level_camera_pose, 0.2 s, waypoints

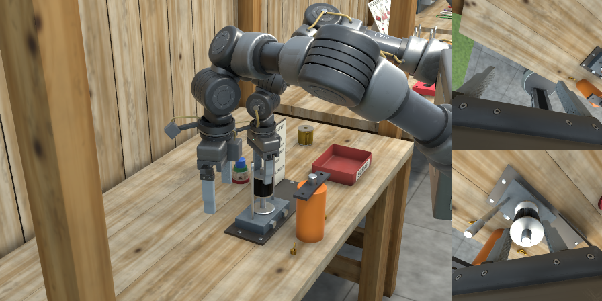R 84 758 1430, 0 100 0, -36 0 93, 55. L -26 575 1016, 0 100 0, 26 0 96, 110. Base. Camera 905, -1 43 90, 100 2 0
R521689608500600500464500593055 L494644504500600500526500596110 B500500500

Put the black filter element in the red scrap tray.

R521673607500600500464500593049
